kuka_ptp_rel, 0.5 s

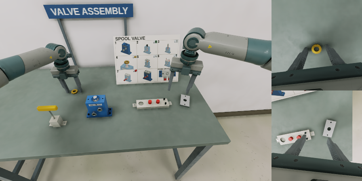R joints 94 49 -91 105 -87 91 -102, 595 -277 110, 0 1 -100, -36 -93 -1, 80. L joints 85 35 -92 66 -92 84 -151, 748 316 15, 0 0 -100, -2 -100 0, 68. Torso joints 679. Camera 139 -8 559, 72 -7 -69, -10 -99 0

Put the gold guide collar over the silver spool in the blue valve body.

R: PTP_REL {A1 -4.11, A2 4.06, A3 -1.32, A4 -2.40, A5 -3.53, A6 -3.45, A7 -4.41}
L: PTP_REL {A1 -0.11, A2 -0.04, A3 -0.01, A4 -0.13, A5 -0.02, A6 -0.11, A7 -0.09}
SET_torso({t1 1.1})
